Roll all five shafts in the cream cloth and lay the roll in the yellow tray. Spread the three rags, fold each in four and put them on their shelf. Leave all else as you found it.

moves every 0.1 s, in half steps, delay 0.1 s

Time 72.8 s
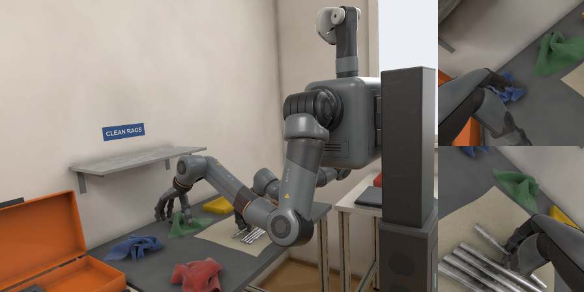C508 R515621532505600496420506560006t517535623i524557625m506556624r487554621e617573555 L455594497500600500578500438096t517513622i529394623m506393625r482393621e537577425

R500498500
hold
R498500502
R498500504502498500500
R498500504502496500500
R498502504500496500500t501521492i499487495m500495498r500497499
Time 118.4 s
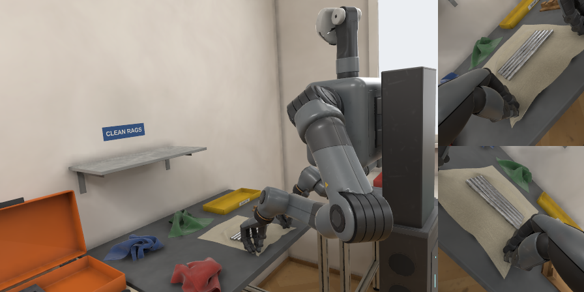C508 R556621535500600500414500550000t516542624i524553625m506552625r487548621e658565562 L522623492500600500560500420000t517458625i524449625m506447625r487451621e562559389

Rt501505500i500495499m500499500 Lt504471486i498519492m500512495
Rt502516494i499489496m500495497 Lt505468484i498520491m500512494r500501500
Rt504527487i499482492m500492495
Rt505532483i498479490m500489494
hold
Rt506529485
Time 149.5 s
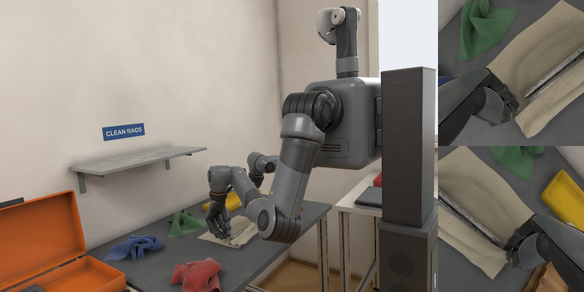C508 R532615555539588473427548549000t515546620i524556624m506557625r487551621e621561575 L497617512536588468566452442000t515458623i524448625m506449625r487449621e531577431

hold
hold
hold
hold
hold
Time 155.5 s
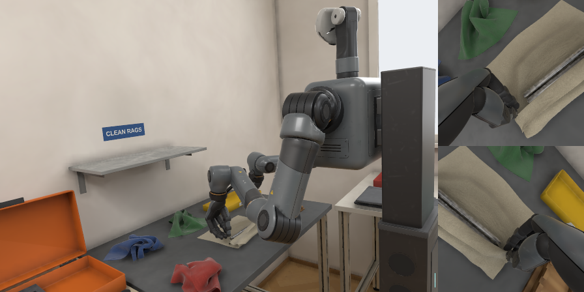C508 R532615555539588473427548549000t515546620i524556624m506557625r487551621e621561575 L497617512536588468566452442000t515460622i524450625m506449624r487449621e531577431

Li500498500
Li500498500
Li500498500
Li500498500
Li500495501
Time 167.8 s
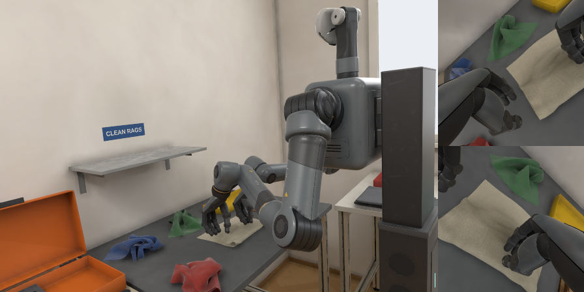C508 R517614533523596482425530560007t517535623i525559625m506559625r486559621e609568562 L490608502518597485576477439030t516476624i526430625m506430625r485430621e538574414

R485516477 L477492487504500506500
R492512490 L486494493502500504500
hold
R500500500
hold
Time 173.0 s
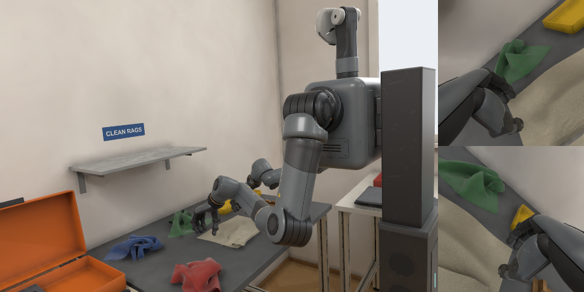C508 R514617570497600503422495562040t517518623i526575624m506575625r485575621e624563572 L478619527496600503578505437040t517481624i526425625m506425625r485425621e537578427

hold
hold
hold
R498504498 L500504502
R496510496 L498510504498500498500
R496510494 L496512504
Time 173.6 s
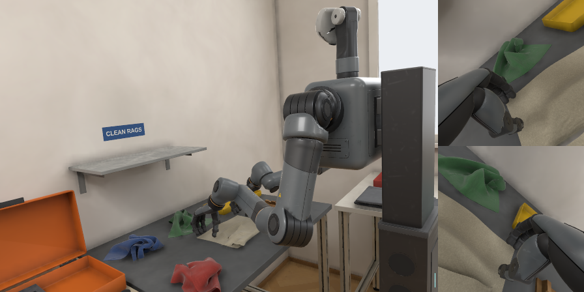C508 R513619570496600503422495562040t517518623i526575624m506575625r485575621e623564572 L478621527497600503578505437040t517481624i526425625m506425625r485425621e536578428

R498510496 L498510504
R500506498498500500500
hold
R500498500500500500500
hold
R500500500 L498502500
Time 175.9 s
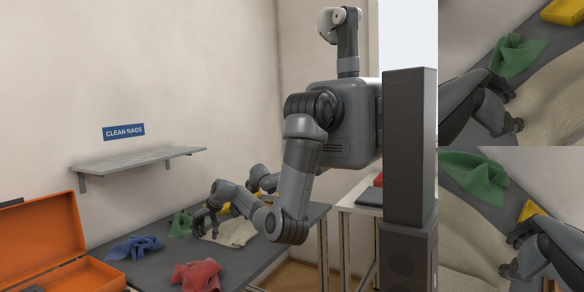C508 R513622569501600499422501563039t517519624i526574624m506574624r485575621e620564571 L478623527502600499578498438040t519482624i526426625m506426624r485425621e534578431

R502510500498500498500 Lt498500500m500498500
Rt499500500i500501501m500502501 Lt498499500
Rt499500500
Li500498500m500499501
Lm500499501
hold
Rt500502500i500499500m500501500r500497500 Lt500499500i500501501m500501501r500502500
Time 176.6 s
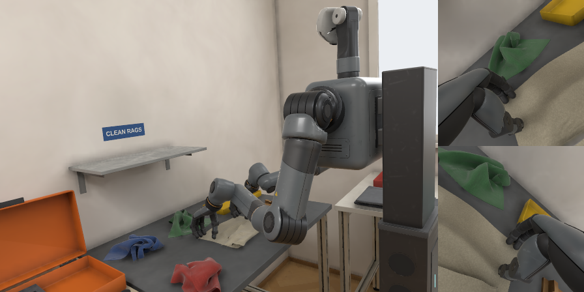C508 R513622569501600499422502563040t517518624i526574625m506575625r485575621e620564571 L478623527502600499578498438040t517481624i526426624m506425624r485425621e534578431

Rt500506499i500497500m500499500r501493500 Lt500496499i500501500m500501500r500505500
R502512500t501509498i500495499m500497499 L502512498t500499500i500501500r500501500
Rt501507499
Rt500498500i500499500m500498500r500502500 L502512496t500499500i500502500m500502500r500500499
Rt500499501i500500501m500500501r500499500 Lt500496499m500501500r500504500
R504510498t500496501i500501501m500500501r500503500 L502512496t500499500i500501500r500501500
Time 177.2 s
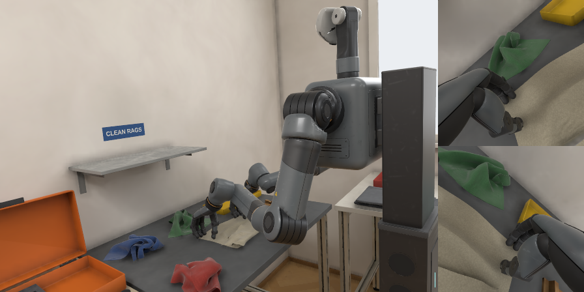C508 R513622569501600499422502563031t517524623i526571624m506572624r485570621e620564571 L478623527502600499578498438035t517478623i526427624m506427624r485428621e534578431

R504512498 Lt500496500i500502500r500503500
Rt499500500i500499500m500498500r500501500 Lt501491499i500505500m500502500
Rt500504500m500499500r500495500 L502512496t500499501i500503501m500502501r500501500
Rt500508499i500496500m500499500 Lt500495499i500503500m500502500r500502500
Rt501510498i500495499m500498499 Lt499504500i500501500m500501500r500499500
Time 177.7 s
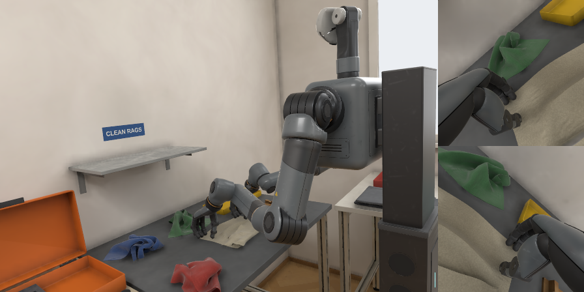C508 R513622569501600499422501563028t517526623i526570624m506571624r486568621e621564571 L478623527502600499578498438027t517473623i526430625m506429624r485431621e534578431

R504512498t501509498i500494499m500497499r500498500 L502514496t500502500i500502500m500502500r500501500
Rt500507498i500495499r500498500 Lt500499500m500500501r500504500
R498500502500500500500t499494501i500503501m500502501r500501500 L498502502500500500500t501493499i500503500m500501500
R498500502t499497501i500502501m500501501r500499500 Lt501489498i500506499m500502500
Rt500502500i500499500m500499500 Lt501490498i500506499m500503499
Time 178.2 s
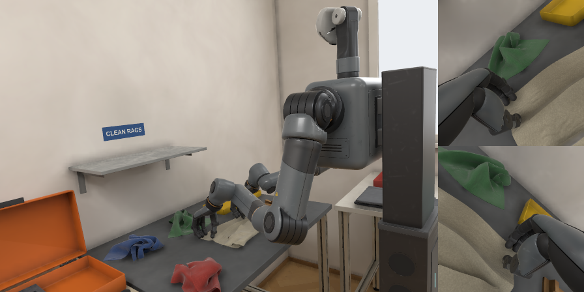C508 R513622569501600499422501563020t517532622i525567624m506569624r486566621e621564571 L478623528501600500578499438022t517470622i525433624m506431624r486435621e534578431

Rt501507499 Li500505499r500502500
Rt501506499i500497500m500498500r500499500 Lt500496499m500502499r500502500
Rt499490502i500504501m500500501r500504500 Lt499512502i501494501m500498501r500496500
Ri500505501m500501501 Lt499513503i501492502
Ri501506501 Li501492501
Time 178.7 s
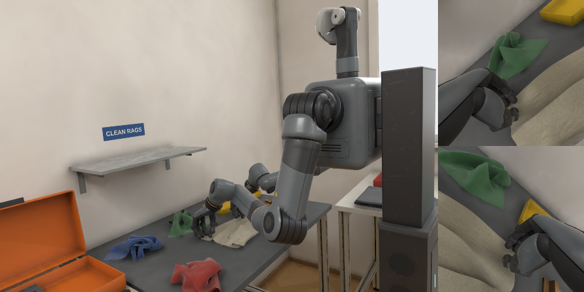C508 R513622569501600499422501563019t517531623i525566624m506568624r486567621e621564571 L478623528502600499578498438017t517468622i525435624m506433624r486434621e534578431

Li501494501
Ri500503501 Lr500499500
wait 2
R500506500 L500504500i500499501
R500510500 L500508500
R500512500i500501500 L500512500i500500501
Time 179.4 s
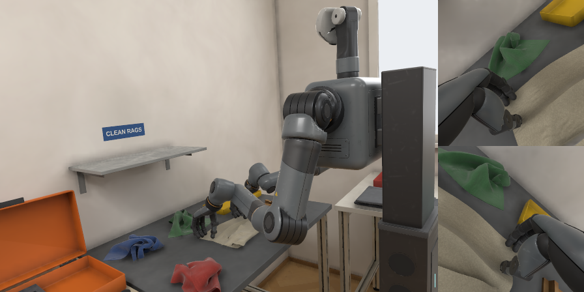C508 R513622569500600499422501563027t516525624i526569625m506568625r485569621e621564571 L478623528501600499578499438028t517475624i526430625m506431624r485431621e534578431

R500510500 Li500499500
Li500500499
hold
L500510498
Rt501500500
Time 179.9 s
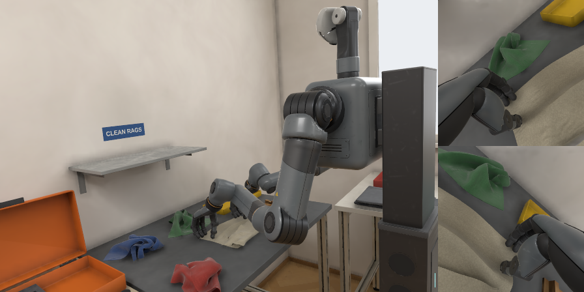C508 R512622569500600499422501563027t517525624i525569625m506568625r485569621e621564571 L478623528501600500578499438027t517475624i526431625m506431624r485431621e535578431

Ri500501501 Li500501501
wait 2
Rt500505500i500496500m500496500r500496500 Lt500496500i500504500m500503500r500504500
R502510500t500506500i499494500m500495500r500495500 L502510498t500495500i499507500m500505500r500505500
R504510498i499494500m500495500r500495500 L504510496t500495500r500505500
Rt500505500i499494500m500495500r500495500 Lt500495500i499507500m500505500r500505500
Rt500505500i499494500m500495500r500495500 Lt500496500i499507500m500505500r500505500
Rt500505500i499494500m500495500r500495500 Lt500495500i499507500m500505500r500505500
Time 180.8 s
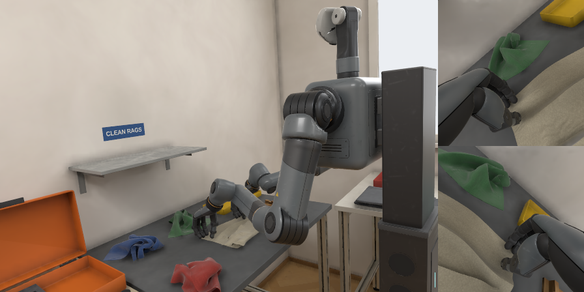C508 R513622569500600499422501563013t517532624i525561625m506561625r486562621e621564571 L478623528501600500578499438014t517468624i525439625m506438624r486438621e535578431

Rt500505500i499494500m500495500r500495500 Lt500495500i499507499m500505500r500505500
Rt500505500i499494500m500495500r500495500 Lt500495500i499507500m500505500r500505500
Rt500506500i499493500m500495500r500495500 Lt500494500i499506500m500505500r500505500
Rt500507500i499493499m500495500r500495500 Lt500494499i499507498m500505500r500505500
Rt500507500m500495500r500495500 Lt500493499m500505500r500505500
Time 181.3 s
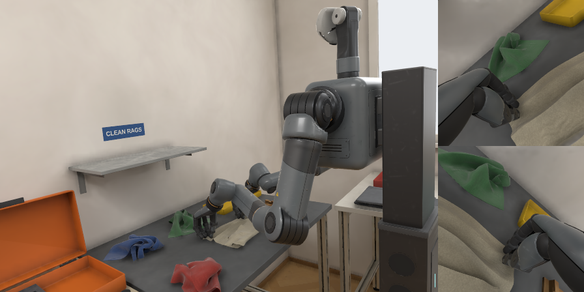C508 R513622569500600499422501563000t517539624i524552625m506554625r487554621e621564571 L478623527501600500578499438000t517463624i524449625m506446624r487446621e535578431

Rt500507499m500494500r500495500 Lt500493499m500505500r500505500
Rt501513495i499493497m500496498r500496500 Lm500505500r500504500
Rt503525490i499485494m500494496 Lt501492499i500501500m500501500
Rt505535483i498479490m500492495 Lt502482494i499508497m500504498
Lt504471487i499516493m500507496
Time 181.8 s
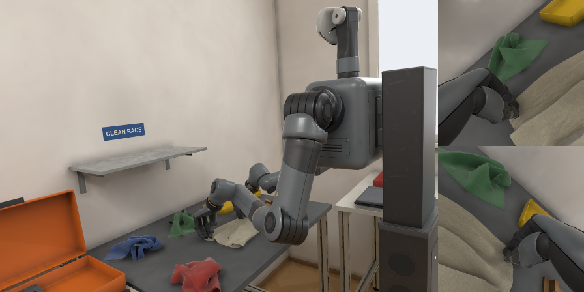C508 R513622568501600499422501563000t515544624i524550625m506549624r487548621e621564571 L479623527502600499578498438000t516459625i524450625m506450625r487452621e535578431

Lt505467483i498520491m500509495
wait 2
Rm500491495
hold
Rt506530485i498480491m500492496 Lt506470485i499518492
Rt504518491i499493497m500500498r499507501 L496508500t504482491i499507497m500500498r499494501
R498508504t502494499i501509500m500517502r499516501 Lt502508499i501490500m500488500r499484501
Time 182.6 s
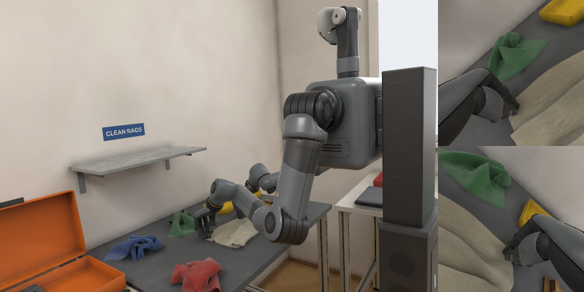C508 R513622568500600499422501563000t515545624i524550625m506549624r487548621e621564571 L479623527502600499578498438000t515456623i524450625m506451624r487452621e535578431

Rt502478500i502520500m500525502r498527501 L496508502t501522501i502479501m500478501r498473502
R498510504t501476501i502524500m500519502r498518500 L496510502t502519501i502475500r498483499
R498508504t500480501i502523500m500516500r499507498 L496508502t501518501i502476500m500485501
R496510504i502516499m500512500r500504499 L496510502t500512500i502480499m500489500r500496498
R496510506t500496500i501511499m500510500 L494510504t500509499i501486498m500491500
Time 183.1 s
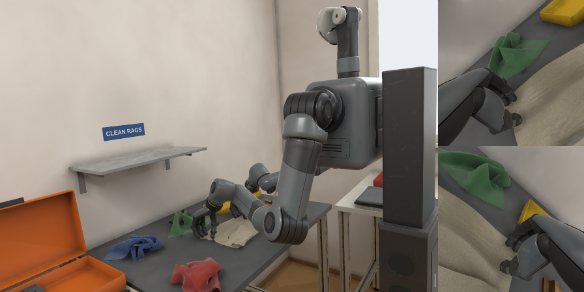C508 R513622569500600499422501563037t516521624i526575624m506573624r485572621e620564571 L478623528501600500578499438033t517477624i526427624m506429624r485428621e534578431

Rm500507500r500503500 Lt500508499i501491499m500492500
R498508504i500503500 L496508502i500496500m500494501
R498508504t501499500i500500501 Lt500501501i500499502r500501500
R496508506t501505499i500499501m500502501r500499500 L496508502t500491500i500505502m500500502
Rt501511499i500495501m500498501 Lt501480497i499511500m500504500
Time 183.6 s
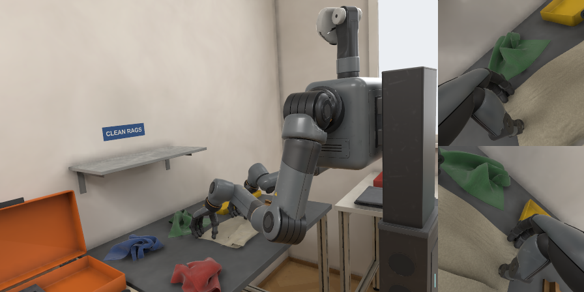C508 R512622569501600499422501563044t517519624i527581624m506579623r485575621e620564571 L477623528501600500578499438047t517483623i527417624m506423624r485425621e534578432

Rt501517497i499492500m500496500 Lt502473493i499516498m500508499
Rt501516496i499491499m500495499 Lt502481495m500507499r500502500
Rt499489501i500497500m500498501r500501500 Lt499516503i500499501m500497501r500499500
Ri500500501 Li501493502m500494502
Rm500501501 Li501492503m500492503
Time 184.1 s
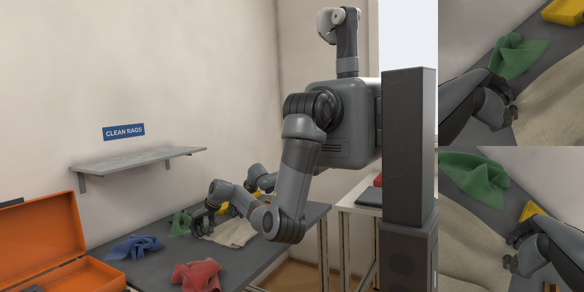C508 R511622570500600499422501563029t517528622i526573624m506574624r485575621e620564571 L477623529501600500578499438023t518469621i526430623m506429623r485426621e534578432

Ri500501501m500501501 Li501493502
Lm500495501
Li500496501m500496501
Ri500501500 L498512500
Ri500502500 Lm500498501
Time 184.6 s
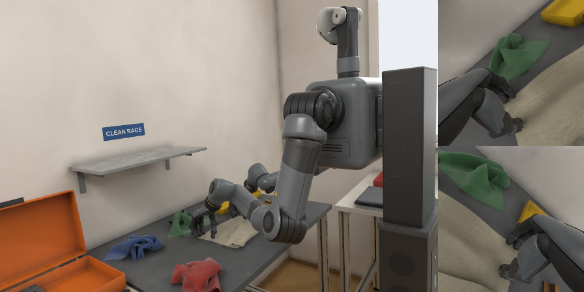C508 R511622570500600499422501563040t516518623i526574625m506575624r485575621e620564571 L477623529501600500578500438041t517481623i526424625m506423625r485425621e534578432

Rm500501500 L498512500i500497500
R500504502 L498506500
R500498502500500500500 L500502498498500500500m500499500
R504498498m500501500 L504500496500500500500
R508500494502500502500 L508500492i500500499m500500501
R506504494m500499500 L506506494500500502500i500501499m500501500
R502508496500500500500i500499500m500499500 L502512498i500502500m500502500
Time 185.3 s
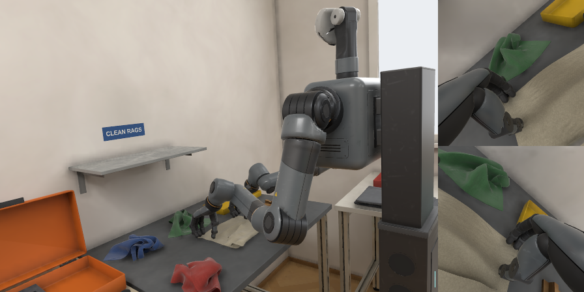C508 R513622569499600500422499563041t516518623i526576625m506576625r485575621e622565571 L478623528500600500578500438042t517481623i526422625m506423625r485425621e535578430

R500510500 Li500502500
hold
Rt501500500 Li500502500m500501500
Lt500500501m500501500
hold
R500510500m500501500 L500512498500500498500i500501500m500501500
R500512500i500498499
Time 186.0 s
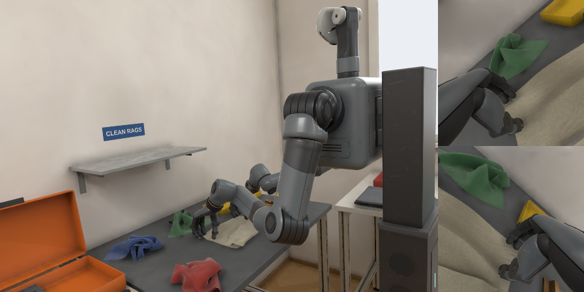C508 R513622569499600500422499563041t517518623i526576625m506575624r485575621e621565570 L478623528499600500578501437039t516481624i526425625m506425625r485425621e535578430

hold
Rt501501501i500499500 Lt501502500
hold
Ri500501501
Rm500500501 L500512500t501503500
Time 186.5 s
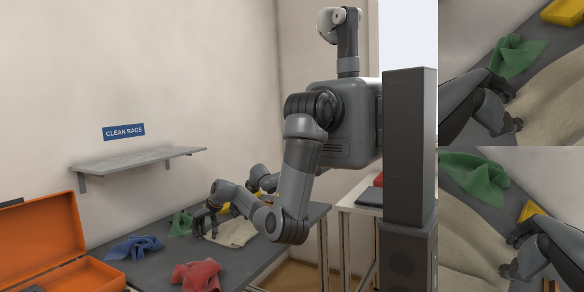C508 R513622569499600500422500563039t516519624i526574625m506575625r485575621e621565570 L478623528500600501578501437039t517481623i526425625m506425624r485425621e535578430

Ri500501500
hold
Lm500499500
Rt501504500i500497500m500497500r500497500 Lt500499501i500503500m500503500r500502500
Rt501506500i500495500m500495500r500495500 Lt500496500i500505500m500505500r500504500
R502512498m500495500r500495500 L502512498t500496500i500505500r500504500
Rt501507499i500495500m500495500r500495500 Lt500495500i500505500m500505500r500504500
R502512500t501507499i500495500m500495500r500495500 L500512498i500505500m500505500r500504500
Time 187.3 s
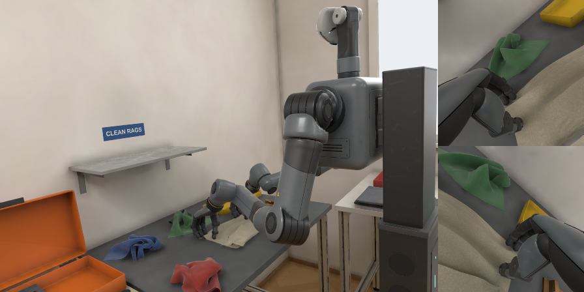C508 R513622568499600499422500562032t516522624i526570625m506570625r485570621e621565570 L478623527500600501578501437033t517479623i526430625m506430624r485429621e535578430

Ri500495500m500495500r500495500 L500512498t500496500i499505500m500505500r500504500
R502510500t500504500i500495500m500495500r500495500 L500512498t500495500i499505500m500505500r500504500
R502512500t500504500i500495500m500495500r500495500 L500512498i499505500m500505500r500504500
R502512500t500504500i500495500m500495500r500495500 L500512496t501495500i499506500m500505500r500504500
R502512500t500505500i500495500m500495500r500495500 L500512496t501495500i499506500m500505500r500504500
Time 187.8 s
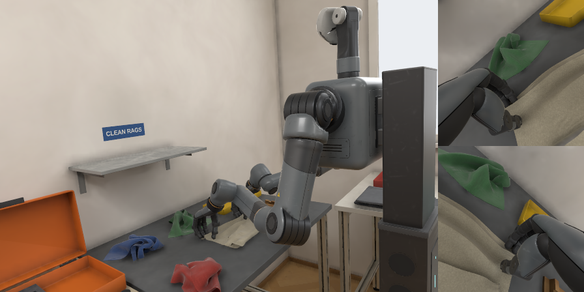C508 R513622568499600500422499563018t517527624i525563625m506562624r486562621e622565570 L479623527500600501578500437020t516475624i525438625m506438625r486435621e536578430

R502512500t500505500i500495500m500495500r500495500 L500512498t500495500i499506500m500505500r500504500
R502512500t500505500i500495500m500495500r500495500 L500512498t500494500i499506500m500505500r500504500
R502512502t501506500i500495500m500495500r500495500 L500512498t500494500i499506500m500505500r500504500
R502512502t501506500i499495500m500495500r500494500 L500512498t500494500i499506500m500505500r500504500
R502512502t501507500i499494500m500495500r501494500 L500512498t500493500i499507499m500505500r500504500
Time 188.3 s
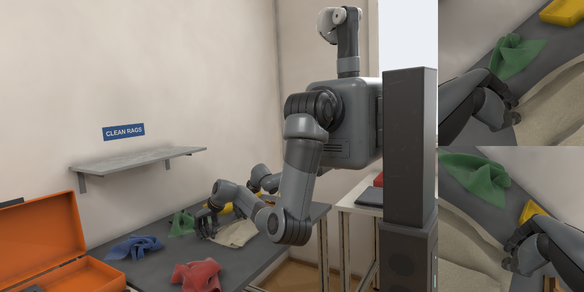C508 R514622567499600499422500562006t516532624i524555625m506554625r487554621e622565570 L479623526500600501578501437005t516468624i524446626m506446625r486442621e536578429

Rt501503499i499493499m500494499r501494500 Lt500493499m500506499r500504500
R502514502t501506499i500496499m500498500 Lt501492498i500506498m500503499r501507500
Rt502518495i499490497m500496498 Lt502480493i499512495m500506497r501508500
R502512502t503529489i499485493m500493496 Lt504469487i499518492m500509495
Rt505536484i498482491m500490494 Lt504466485i498519491m500510495
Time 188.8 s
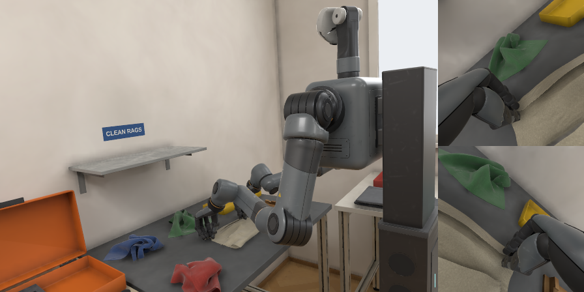C508 R514622567499600499422499563000t516535624i524551625m506551625r487548621e623565570 L480623526500600501578501437000t516466624i524450625m506448625r487451621e536578429

Rm500490495
Lt504467485i498519491m500510495
hold
Lt504467485m500511494
R502508502 L500512498
R504498500 L502500494
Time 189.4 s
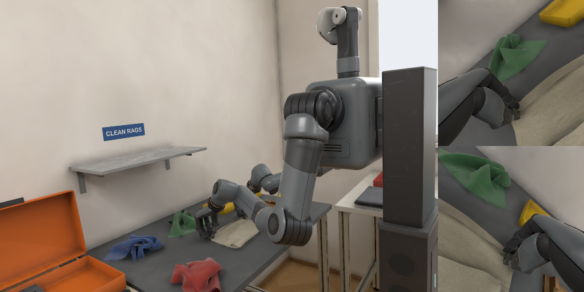C508 R514622567499600500422499563000t515537624i524551625m506551625r487548621e623565570 L480623527500600501578501437000t517465624i524451625m506449625r487453621e537578429

R508484498500500498500 L507486488498500498500
R514470493 L513474485i498520490m500510495
R518464489502500498500 L517466481498500500500t505467485
R525466485 L521466479
R527470483 L525470477
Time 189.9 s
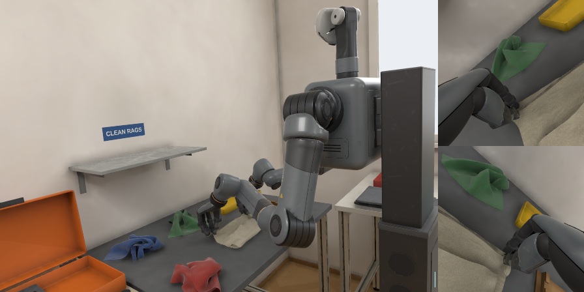C508 R518614565500600500422500563000t515537624i524551625m506552625r487548621e626565571 L484616523500600500578500437000t516464624i524450625m506450625r487453621e539578425

R527476481 L527476475
R529480479 L529480473
R533488475e522498503 L531488471
R535496473 L531494471
R535502475500500498500 L533502471
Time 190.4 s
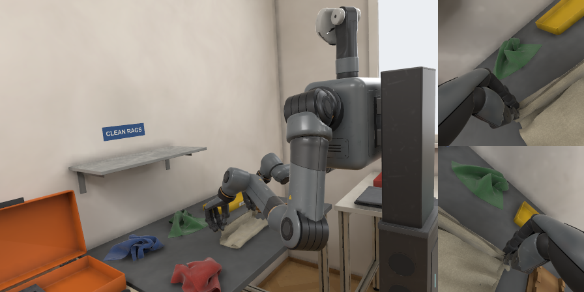C508 R526610558500600500422500563000t515538624i524551625m506552625r487548621e632565571 L492611516501600500578500437000t516464624i524450625m506450625r487453621e545577418

R535506475 L533506471
R533512475 L531512471
R533516475 L531514471
R529518479 L527516475
R523516485 L521514481
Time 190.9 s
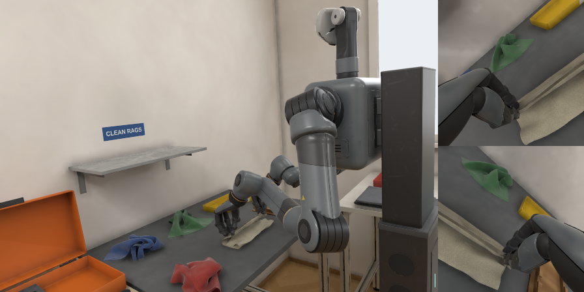C508 R535613551500600500422500563000t515538624i524551625m506552625r487548621e639566568 L502615508501600500578499437000t516464624i524450625m506450625r487453621e553574410

R514510493 L510508488
R506504498
hold
hold
hold
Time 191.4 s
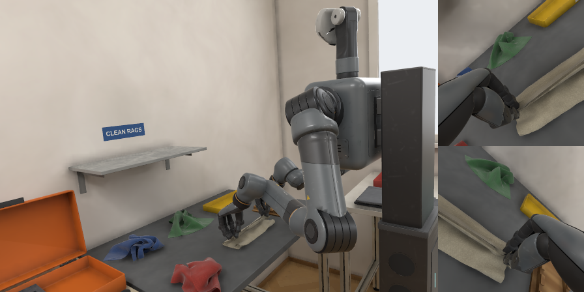C508 R537614550501600500422500563000t515538624i524551625m506552626r487548621e641567568 L503615507501600500578499437000t516464624i524450625m506450625r487453621e555574408

hold
hold
hold
hold
hold
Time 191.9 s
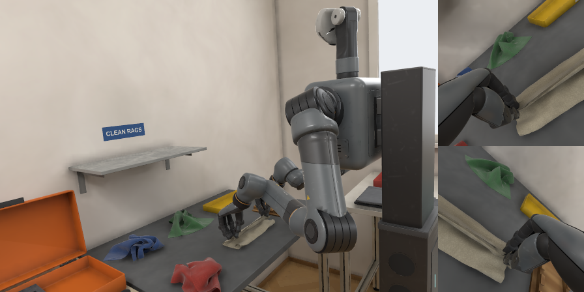C508 R537614550501600500422501563000t515538624i524551625m506552626r487548621e641567568 L503615507501600500578499437000t516464624i524450625m506450625r487453621e554574408

hold
R504508498 L504506498
R508514492 L508512496500500502500
R510514492500498500500 L510514494
R508512494 L508512492t505468486e502494490
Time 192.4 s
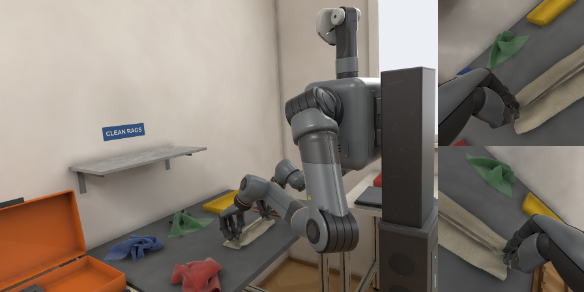C508 R538616549501600500422500562000t515538624i524551625m506552626r487548621e642567567 L504617507500600500578500437000t516464624i524450625m506450625r487453621e556573408

R506508494t504522491i499488495m500495496r500504500 L506508494t503477490i499513494m500503496r500495501
R506506496t502505497i501506500m500505498r499512500 L504504496t501494497i500496500m500493499r499493500
R506502496498500498500t502492500i501507499m500510499r499516500 L504500496496500498500t501507500i501488500m500489500r498481502
R506500496494500494500t501489501i501511500m500512500 L504500496494500494500t500510500i501487500m500487500r499486501
R504500496491500488500t501488501i501512499r499507500e488496507 L504500498491500488500t500511501i501489499r499492499
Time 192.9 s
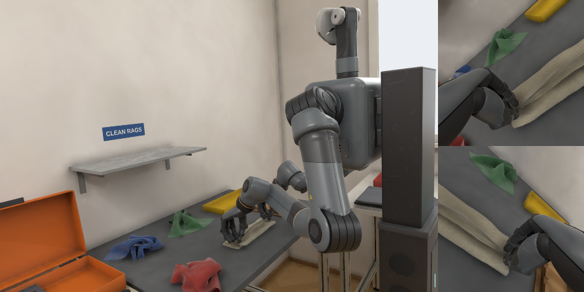C508 R540617548503600498422503562011t517533623i525559625m506561624r486562621e643567566 L506618505502600497578497437012t517467623i525439625m506439624r486437622e556573407

R502502498487500485500t500495500i501507500m500504500 L504502498489500484500t500505500i500495499m500496500r500498499
R500502498487500483500t500499500i500502500 L502502498487500483500t500501500i500499500r500499499
R502502496489500484500 L504502498487500485500
R502502496492500490500 L504502498492500490500
hold
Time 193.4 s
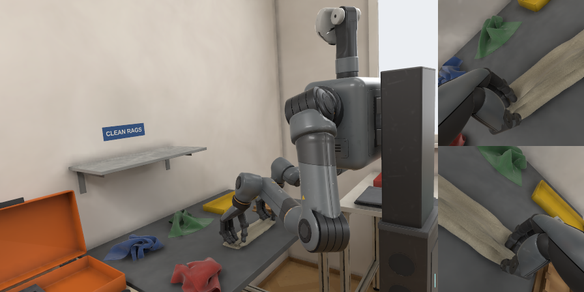C508 R541618546516598488423520561021t517528624i525565624m506565624r486565621e638567568 L507619504516598487577480439021t517472623i525435625m506435624r486435621e552575412

L500498500
hold
hold
hold
hold
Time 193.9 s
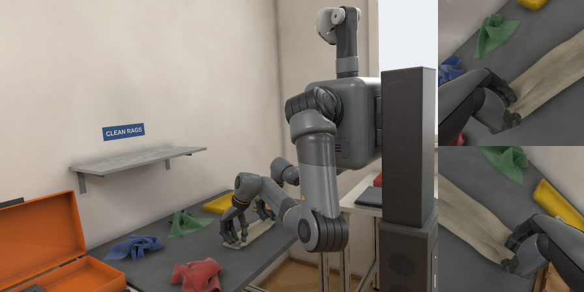C508 R541618546516598488423520561021t517528624i525565624m506565624r486565621e638567568 L507619504516598487577480439021t517472623i525435625m506435624r486435621e552575412

hold
hold
hold
hold
hold
